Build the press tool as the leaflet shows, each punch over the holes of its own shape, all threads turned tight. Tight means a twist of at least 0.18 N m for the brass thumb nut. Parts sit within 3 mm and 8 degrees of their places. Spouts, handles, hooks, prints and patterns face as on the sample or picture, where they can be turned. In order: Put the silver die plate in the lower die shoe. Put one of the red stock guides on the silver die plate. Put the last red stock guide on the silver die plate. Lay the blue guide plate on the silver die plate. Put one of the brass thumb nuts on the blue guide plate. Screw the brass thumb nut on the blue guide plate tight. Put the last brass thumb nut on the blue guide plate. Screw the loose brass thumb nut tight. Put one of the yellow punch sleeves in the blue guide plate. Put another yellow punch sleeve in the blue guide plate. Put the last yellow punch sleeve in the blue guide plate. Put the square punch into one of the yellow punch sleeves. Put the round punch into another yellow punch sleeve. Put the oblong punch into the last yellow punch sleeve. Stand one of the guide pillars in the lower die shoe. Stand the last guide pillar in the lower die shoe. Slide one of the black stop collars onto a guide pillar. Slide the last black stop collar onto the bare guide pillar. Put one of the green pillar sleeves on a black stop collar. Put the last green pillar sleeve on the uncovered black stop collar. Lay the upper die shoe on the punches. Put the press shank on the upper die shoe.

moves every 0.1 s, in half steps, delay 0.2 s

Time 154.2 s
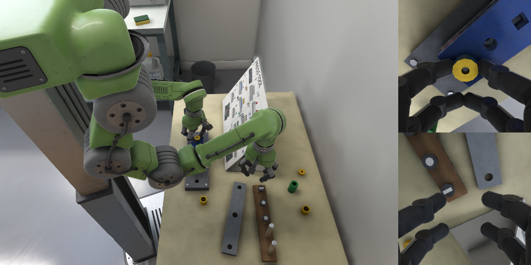C551 R538690361500600500411500546035t518474646i518525646m482525646r482474647e467648341 L483708418495600505431500427022t519519647i518482646m482493642r482506642e413646437

L495500497500476500500t500504499i500495500m500493501r500507501
L494500495500452500500t500505500m500489503r500512503
L494500490498422499500t499503500m500488504r500513504
L494500486498398499500m500491503r500510503
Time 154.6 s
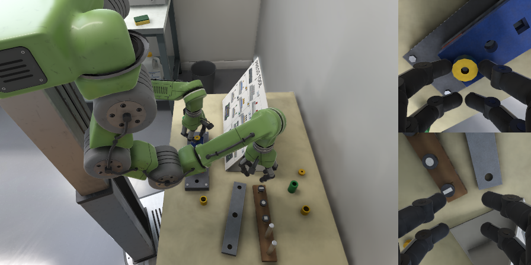C551 R538690361500600500411500546035t518474646i518525646m482525646r482474647e467648341 L483708417494600504446500416029t519523646i518478646m482487643r482512643e413647437

L495502484500388500500m500494502r500506502
L499500484500386500500r500504501
L503500486500384500500m500498501
L506500485500386500500
